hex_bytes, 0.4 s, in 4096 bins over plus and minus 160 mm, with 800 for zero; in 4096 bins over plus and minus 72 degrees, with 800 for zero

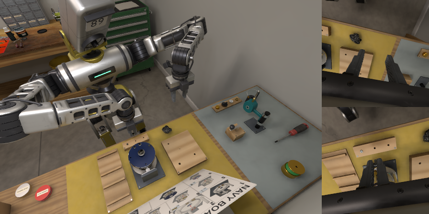R -152 586 373, 1 100 0, 90 0 43, 8. L 61 506 507, 0 100 1, 90 -1 43, 46. Base. Camera 692, -3 75 66, 100 5 0

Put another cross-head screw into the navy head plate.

4D47FF5CD800800800FFF800800800800800800959800800800
